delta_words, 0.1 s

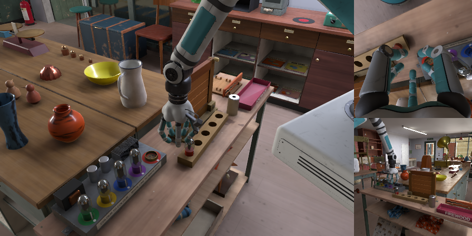R 3 604 740, 0 100 0, -96 0 29, 47, tips 0 -32 146, 30 -10 147, 19 25 147, -18 25 146, -30 -9 147. Base. Camera 746, 0 58 82, 100 0 0

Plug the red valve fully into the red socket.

R right 31 down 13 away 29 ccw 2 open 1t500500500i501501500m500500500r500500500l500500500 B500500500
